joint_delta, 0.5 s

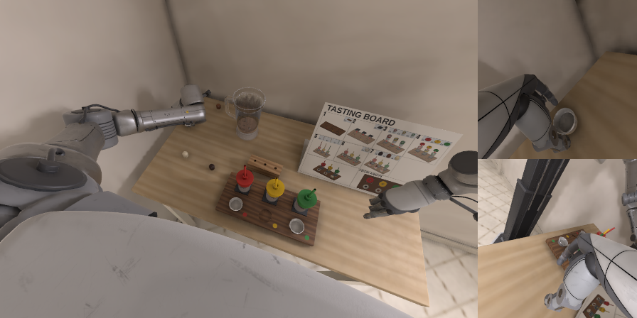R joints 72 79 -101 116 126 -49 -96, 426 -329 134, 0 0 -100, -50 87 0, 40, tips 12 12 134, 16 90 136, 7 47 80, -11 44 71. L joints 35 52 -58 81 28 -83 117, 642 493 37, 0 0 -100, -28 -96 1, 43, tips 12 -11 134, 16 -92 135, 7 -47 80, -11 -44 71. Torso joints 923. Base. Head 21 58. Camera 121 24 726, 49 19 -85, 35 -94 0

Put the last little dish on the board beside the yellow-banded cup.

R500500500500500500500499t500500500i500500500m500500499r500500500 L495487496480489515504499t501500500i500500500m500500500r500500500 B500500500 E499499
